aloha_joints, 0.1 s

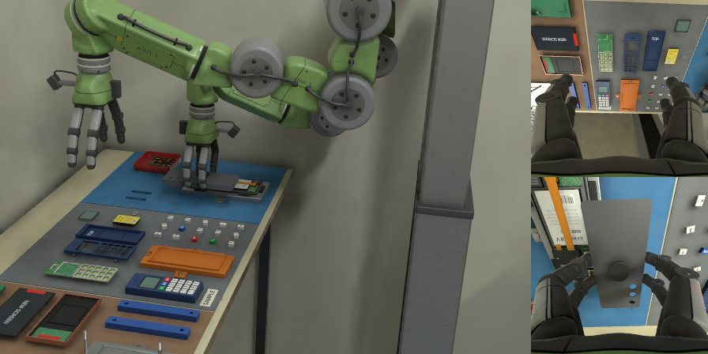R joints -18 -4 25 93 119 150 46, 441 -82 925, 1 1 -100, 0 100 1, 68, tips 18 -43 146, 18 41 146, -18 41 146, -18 -43 147. L joints 11 2 92 18 120 147 -160, 542 285 1109, 0 0 -100, 0 -100 0, 126, tips 18 74 147, 18 -74 147, -18 -74 147, -18 74 147. Torso joints 813. Base. Camera -27 1606 1616, 17 -92 -37, -98 -20 4
[0.185, 0.041, 1.608, 0.312, 2.100, 2.572, -2.797, 1.00, 0.018, 0.074, 0.147, 0.018, -0.074, 0.147, -0.018, -0.074, 0.147, -0.018, 0.074, 0.147, -0.306, -0.077, 0.440, 1.625, 2.075, 2.610, 0.809, 0.54, 0.018, -0.043, 0.146, 0.018, 0.041, 0.146, -0.018, 0.041, 0.146, -0.018, -0.043, 0.147, 0.813, 0.000, 0.000, 0.000]

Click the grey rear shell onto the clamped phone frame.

[0.185, 0.043, 1.605, 0.313, 2.101, 2.570, -2.795, 1.00, 0.018, 0.074, 0.147, 0.018, -0.074, 0.147, -0.018, -0.074, 0.147, -0.018, 0.074, 0.147, -0.201, -0.190, 0.458, 1.735, 2.022, 2.669, 0.654, 0.42, 0.019, -0.029, 0.145, 0.018, 0.017, 0.142, -0.018, 0.017, 0.142, -0.018, -0.016, 0.142, 0.813, 0.000, 0.000, 0.000]
